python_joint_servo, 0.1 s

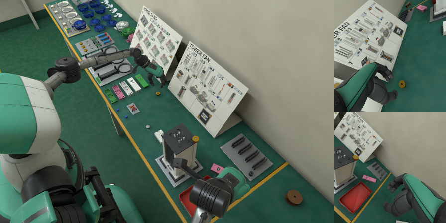R joints 141 91 -109 117 90 -77 18, 448 -359 333, 0 0 -100, 98 18 0, 33, tips 15 23 124, 23 71 125, 6 71 125, -10 40 66, -22 39 59. L joints 76 48 -75 55 108 -54 -52, 638 337 66, 1 0 -100, -70 71 0, 33, tips 15 -23 124, 24 -71 125, 6 -71 125, -10 -40 66, -22 -39 60. Torso joints 247. Base. Camera 214 -474 985, 31 53 -79, 84 -55 -4
right.servo_j([2.461, 1.580, -1.898, 2.047, 1.575, -1.345, 0.314])
right.gripper.move(0.033)
right.move_thumb(0.015, 0.023, 0.124)
right.move_index(0.023, 0.071, 0.125)
right.move_middle(0.006, 0.071, 0.125)
right.move_ring(-0.010, 0.040, 0.066)
right.move_little(-0.022, 0.039, 0.059)
left.servo_j([1.327, 0.846, -1.311, 0.952, 1.880, -0.951, -0.899])
left.gripper.move(0.033)
left.move_thumb(0.015, -0.023, 0.124)
left.move_index(0.024, -0.071, 0.125)
left.move_middle(0.006, -0.071, 0.125)
left.move_ring(-0.010, -0.040, 0.066)
left.move_little(-0.022, -0.039, 0.060)
torso.move(0.247)
base.move(0.000, 0.000, 0.000)

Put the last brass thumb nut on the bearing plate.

right.move_ring(-0.010, 0.041, 0.065)
right.move_little(-0.021, 0.039, 0.059)
left.servo_j([1.315, 0.848, -1.311, 0.964, 1.878, -0.936, -0.894])
left.move_middle(0.006, -0.072, 0.125)
left.move_ring(-0.011, -0.040, 0.066)
left.move_little(-0.021, -0.039, 0.060)
